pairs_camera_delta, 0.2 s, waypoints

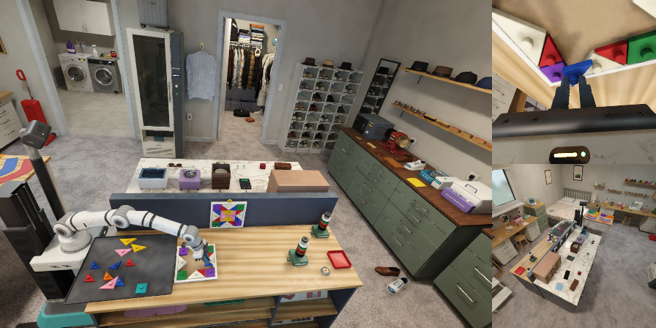R -224 560 1304, 32 84 45, 9 -50 86, 14. Base. Camera 1255, 13 -84 -53

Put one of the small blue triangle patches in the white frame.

position x=+3 y=+3 z=+2 rotation rx=+0.0 ry=+0.3 rz=-0.2 grip=-14 | base forward=+0 left=+0 turn_left=+0.0
